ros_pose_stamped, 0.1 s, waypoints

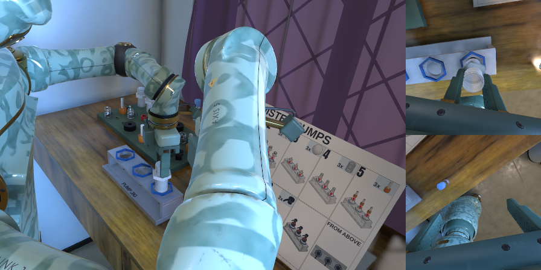R 441 -234 283, 0 0 -100, 0 -100 0, 110. L 441 88 127, 0 0 -100, 2 -100 0, 30. Base. Camera 275 -570 614, 32 80 -50, 94 -33 8
right_pose: {position: {x: 0.4415, y: -0.2337, z: 0.2833}, orientation: {x: -1.000, y: 0.000, z: 0.001, w: 0.000}}
right_gripper: {position: 0.1100}
left_pose: {position: {x: 0.4411, y: 0.0877, z: 0.1269}, orientation: {x: 1.000, y: 0.010, z: -0.001, w: 0.002}}
left_gripper: {position: 0.0304}
base: {forward: 0.0000, left: 0.0000, turn_left: 0.000}

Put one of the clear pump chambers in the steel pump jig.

right_pose: {position: {x: 0.4406, y: -0.2330, z: 0.2842}, orientation: {x: -1.000, y: 0.000, z: 0.001, w: 0.000}}
left_pose: {position: {x: 0.4412, y: 0.0876, z: 0.1212}, orientation: {x: 1.000, y: 0.001, z: 0.000, w: 0.002}}
left_gripper: {position: 0.0000}
base: {forward: 0.0000, left: 0.0007, turn_left: 0.000}
